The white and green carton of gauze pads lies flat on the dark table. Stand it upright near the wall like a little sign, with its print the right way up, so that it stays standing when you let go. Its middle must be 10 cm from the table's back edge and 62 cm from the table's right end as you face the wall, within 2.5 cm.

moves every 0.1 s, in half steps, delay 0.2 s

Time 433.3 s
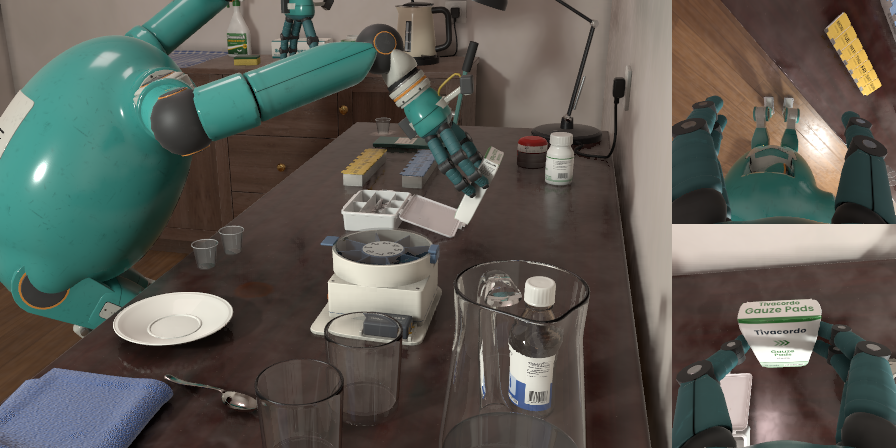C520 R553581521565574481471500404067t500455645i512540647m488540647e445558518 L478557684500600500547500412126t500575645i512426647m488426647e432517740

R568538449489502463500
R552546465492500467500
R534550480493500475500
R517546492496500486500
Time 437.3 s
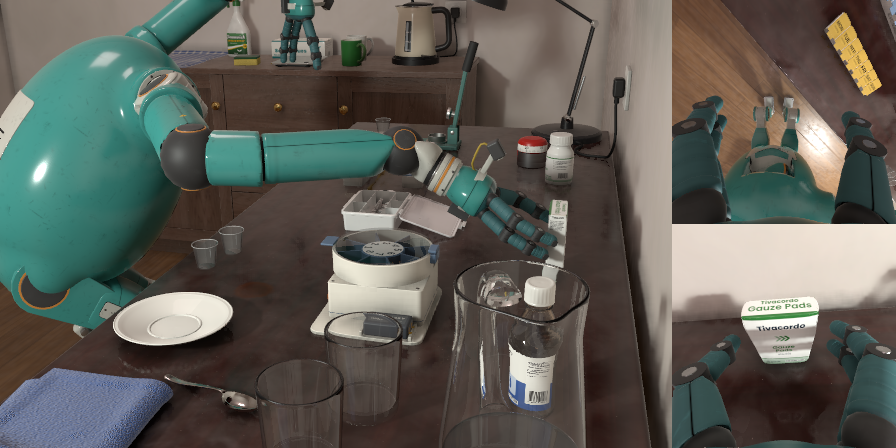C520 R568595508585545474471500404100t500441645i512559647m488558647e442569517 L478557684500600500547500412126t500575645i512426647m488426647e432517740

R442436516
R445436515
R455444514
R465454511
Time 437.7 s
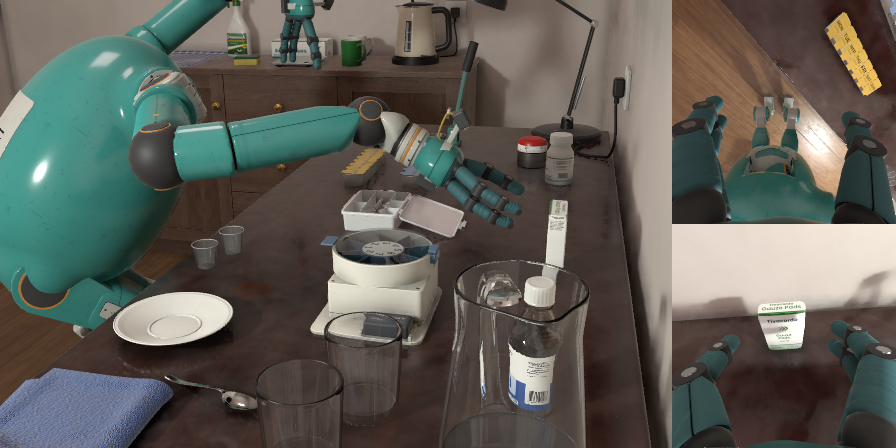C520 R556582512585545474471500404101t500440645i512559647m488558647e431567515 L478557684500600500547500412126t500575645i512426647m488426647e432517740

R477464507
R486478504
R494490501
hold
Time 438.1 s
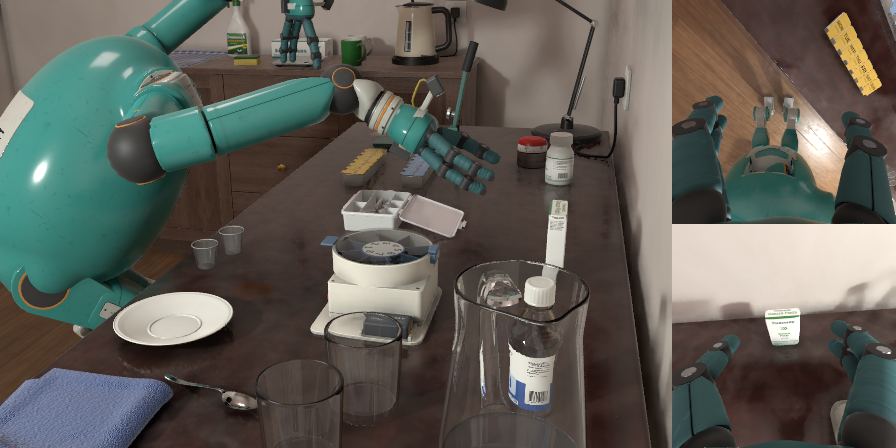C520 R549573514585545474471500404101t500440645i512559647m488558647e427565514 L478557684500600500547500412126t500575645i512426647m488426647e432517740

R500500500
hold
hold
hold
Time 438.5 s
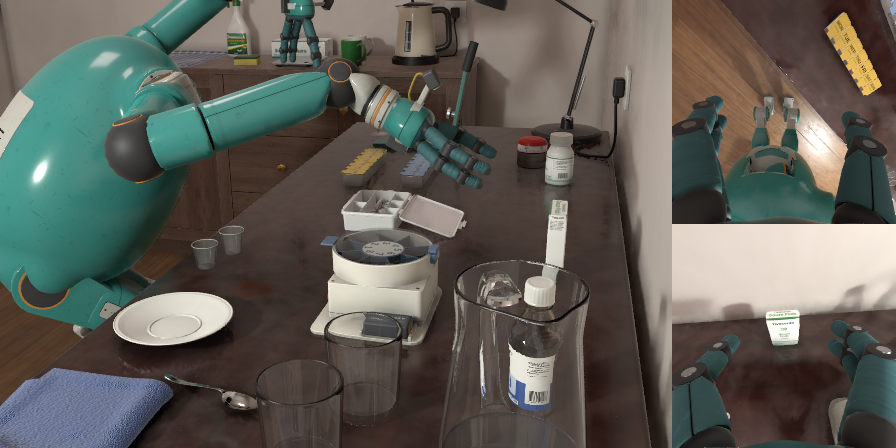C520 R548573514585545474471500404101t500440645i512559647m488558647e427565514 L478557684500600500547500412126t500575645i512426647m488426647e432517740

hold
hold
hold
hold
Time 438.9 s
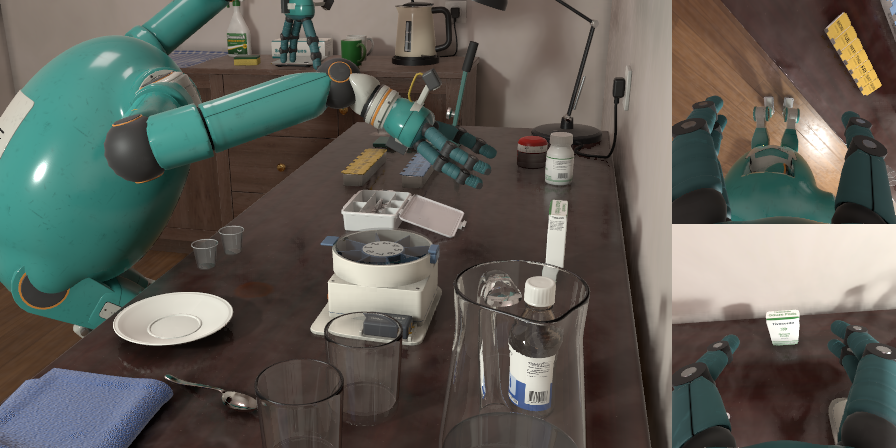C520 R548573514585545474471500404101t500440645i512559647m488558647e427565514 L478557684500600500547500412126t500575645i512426647m488426647e432517740

hold
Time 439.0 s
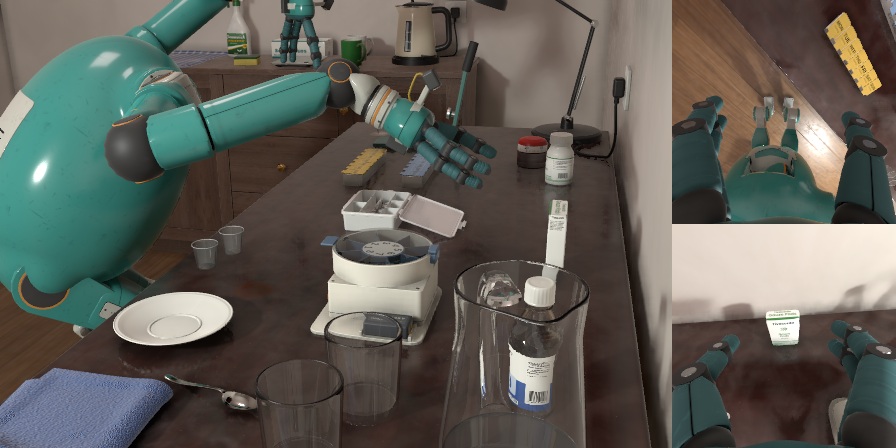C520 R548573514585545474471500404101t500440645i512559647m488558647e427565514 L478557684500600500547500412126t500575645i512426647m488426647e432517740

hold
hold
hold
hold
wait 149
done
